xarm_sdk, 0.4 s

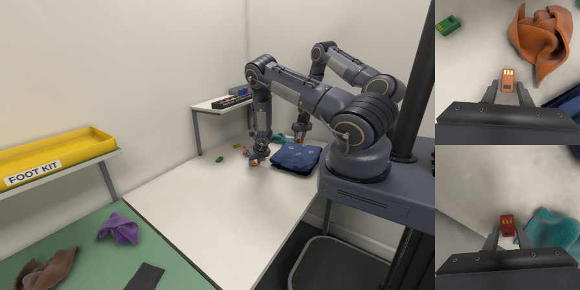R 451 -435 19, 17 -15 -97, 65 76 0, 37. L 522 -14 19, 41 -26 -87, -53 -85 0, 41. Base. Camera -5 784 563, 65 -65 -41, -73 -67 -9
right.set_servo_cartesian([451.3, -434.7, 18.6, 179.9, 13.0, 139.5])
right.set_gripper_position(284)
left.set_servo_cartesian([521.8, -13.5, 18.8, -180.0, -29.1, -31.9])
left.set_gripper_position(315)
base.move(0.0, 0.0, 0.0)

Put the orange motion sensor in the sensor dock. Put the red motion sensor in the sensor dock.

right.set_servo_cartesian([450.7, -434.8, 18.5, 180.0, 13.0, 139.5])
right.set_gripper_position(0)
left.set_servo_cartesian([521.3, -13.7, 18.1, -180.0, -29.1, -31.9])
left.set_gripper_position(22)
